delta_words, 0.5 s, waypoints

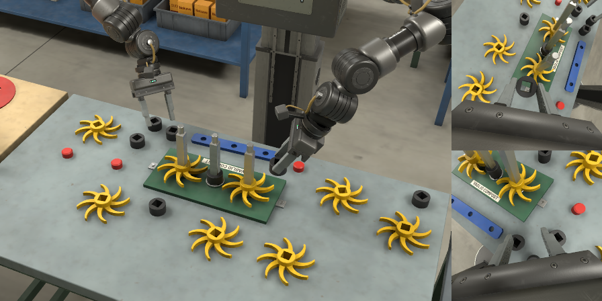R -173 1003 1301, 22 84 -49, -91 0 -41, 57. L 132 912 1028, -49 87 9, 17 0 99, 40. Base. Camera 1932, 1 65 76, 100 -1 0

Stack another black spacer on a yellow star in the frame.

R left 28 down 2 away 60 tipaway 2 ccw 12 tipleft 1 L left 58 up 46 away 50 cw 10 close 39 B500500500
